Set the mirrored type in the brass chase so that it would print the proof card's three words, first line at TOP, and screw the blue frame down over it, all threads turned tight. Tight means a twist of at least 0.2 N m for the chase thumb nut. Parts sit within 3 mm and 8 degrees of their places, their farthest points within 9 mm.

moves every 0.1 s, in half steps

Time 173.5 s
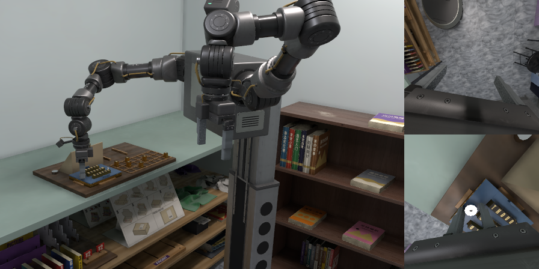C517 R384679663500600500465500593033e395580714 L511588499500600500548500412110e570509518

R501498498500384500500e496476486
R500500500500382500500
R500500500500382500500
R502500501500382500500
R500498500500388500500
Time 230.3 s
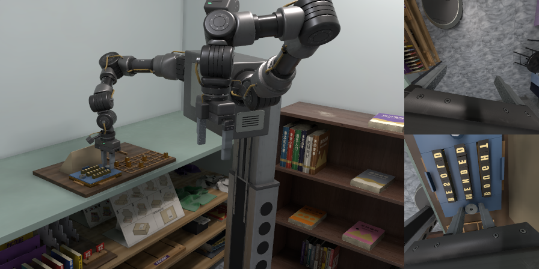C517 R404679690500600500411500545033e402575740 L511588498500600500548500412110e570509518

R498498499500376500500
R500498500500392500489e496488493
R500500500500468500500
R500500500500554500500
R502500501500610500500
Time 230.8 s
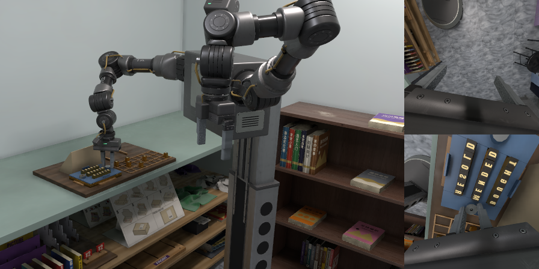C517 R404679690500600500400500509025e401574740 L511588498500600500548500412110e570509518

R502500501500624500500
R500500500500624500500e502506507
R500500500500618500500
R499500502500594500500
R499500502500564500500
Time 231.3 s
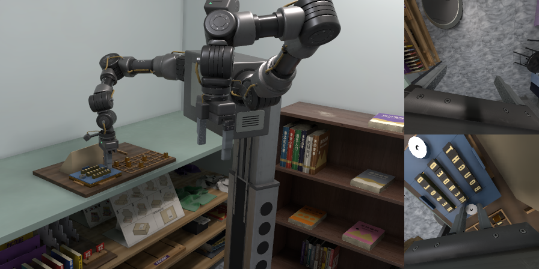C517 R404679690500600500456500590024e402576741 L511588498500600500548500412110e570509518

R499500502500546500500
R499500502500542500500e499496498
R499500502500542500500
R499500502500530500508
R499500502500478500500
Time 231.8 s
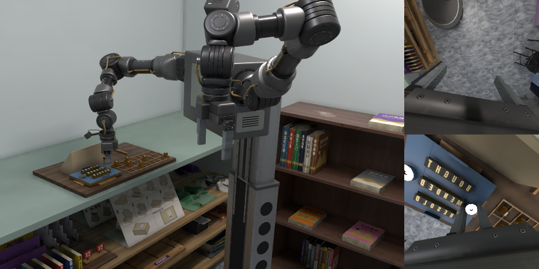C517 R404679690500600500485500599024e402577741 L511588498500600500548500412110e570509518

R499500504500422500500
R499500502500386500500
R500500500500376500500e497492491
R501500498500376500500
R500498500500376500500
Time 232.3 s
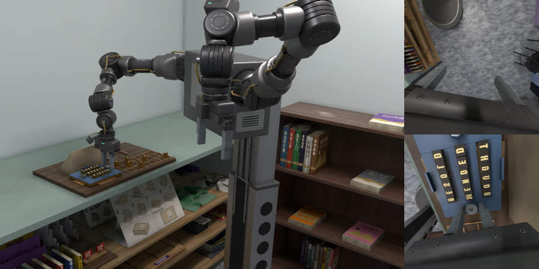C517 R404679690500600500411500546032e402575740 L511588498500600500548500412110e570509518

R500498500500374500500e497488497
R500500500500390500489
R500500500500468500500
R500500500500556500500
R502500501500610500500e502506507
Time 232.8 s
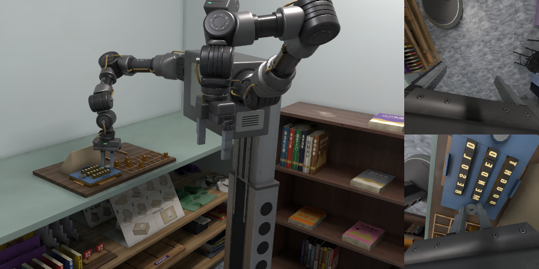C517 R404679690500600500402500519025e401574740 L511588499500600500548500412110e570509518

R502500501500624500500
R500500500500626500500
R500500500500620500500e503508505
R500500500499594502500
R499500502499564502500
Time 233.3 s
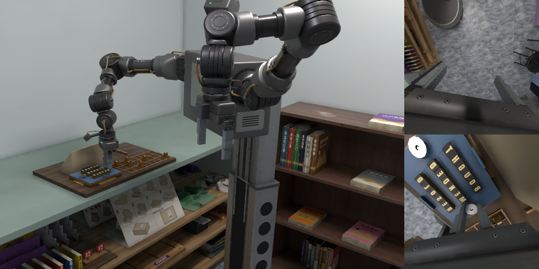C517 R404679690500600500451500587025e402576741 L511588498500600500548500412110e570509518

R499500502500546500500
R499500502500542500500
R499500502500542500500
R499500502500530500510
R499500502500478500508e497492495
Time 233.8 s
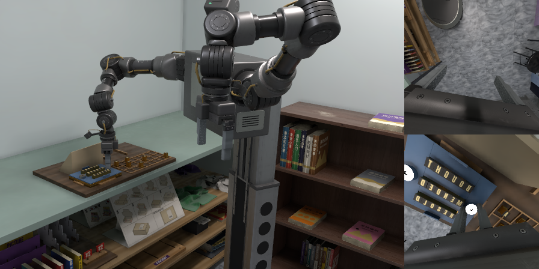C517 R404679690500600500484500599027e402577742 L511588498500600500548500412110e570509518

R499500502502426501500
R500498500500416500500
R500500500500436500500
R500500500500454500500
R500500500500458500500
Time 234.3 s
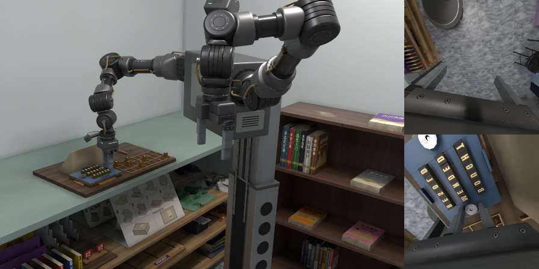C517 R404679690500600500435500576032e402576741 L511588498500600500548500412110e570509518

R500500500500460500500
R499500502500454500500
R500500500500428500500e498494493
R500500500500400500500
R500498500500382500500
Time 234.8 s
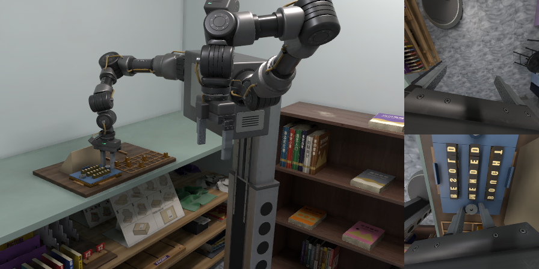C517 R404679690500600500403500526032e401575740 L511588498500600500548500412110e570509518

R500500500500392500489e497490497
R502500501500468500500
R500500500500554500500
R502498501500610500500
R502498501500618500500e502504507
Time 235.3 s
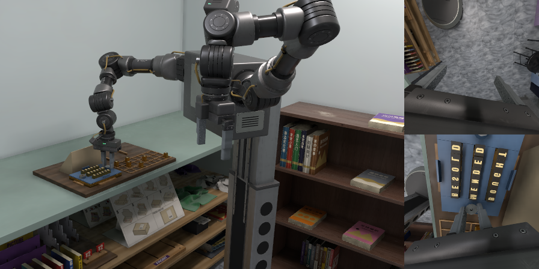C517 R404679690500600500408500539025e401575740 L511588498500600500548500412110e570509519

R500498500500594500500
R500500500500474500500
hold
hold
hold
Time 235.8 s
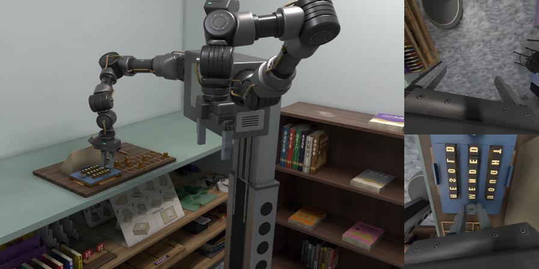C517 R404679690500600500407500537024e402575740 L511588499500600500548500412110e570509518

hold
R500500500500500500490
R500500500500502500490
R500500500500508500490
R500500500500516500500
R500500500500518500500
